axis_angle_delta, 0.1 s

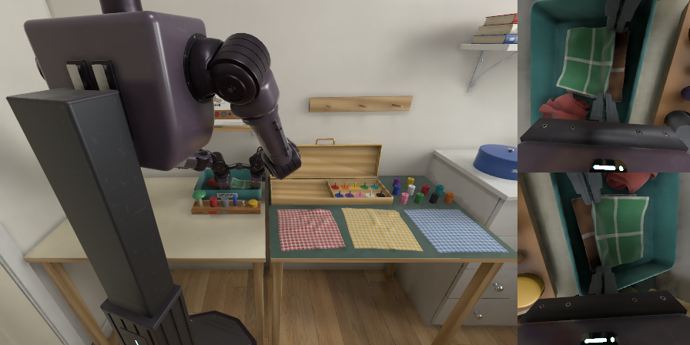R 573 -57 845, 34 24 -91, 89 23 39, 3. L 535 62 843, 42 -3 -90, -85 -35 -39, 3. Base. Camera -371 -417 1482, 83 29 -48, 33 -95 -2

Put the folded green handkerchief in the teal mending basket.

right position: 0.0 -0.1 -0.1; rotation: -0.14 0.96 0.23 0.2; gripper: 0.2
left position: -0.1 0.0 -0.1; rotation: -0.49 0.81 -0.32 0.2; gripper: 0.6
base: 0.0 0.0 0.0
